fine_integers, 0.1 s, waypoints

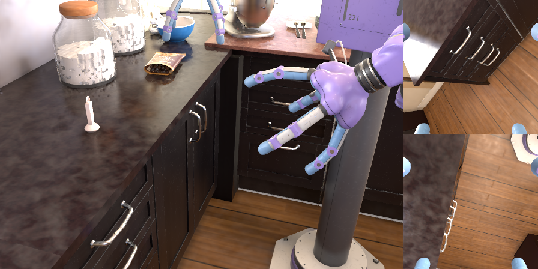R 419 -442 1183, 7 0 -100, 24 97 1, 195, tips 0 -110 179, 109 0 179, 0 109 179, -109 0 179. L 731 -5 1137, 17 -73 -67, -98 -16 -7, 195, tips 0 110 179, 110 0 179, 0 -110 179, -110 0 179. Camera 1448 279 1555, -71 -48 -51, -56 83 0
41888,-44235,118311,3734,30532,74,19540,0,-10961,17892,10940,0,17898,-7,10939,17899,-10939,-4,17899,73074,-538,113739,18756,-16537,9068,19540,0,10979,17881,10987,-1,17877,0,-10987,17877,-10986,2,17877

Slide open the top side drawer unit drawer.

44065,-43172,115621,1553,30043,165,19540,0,-10955,17894,10935,0,17900,-7,10935,17900,-10935,-3,17901,73072,-516,113731,18756,-16535,9066,19540,0,10979,17881,10987,-1,17877,0,-10987,17877,-10987,3,17877
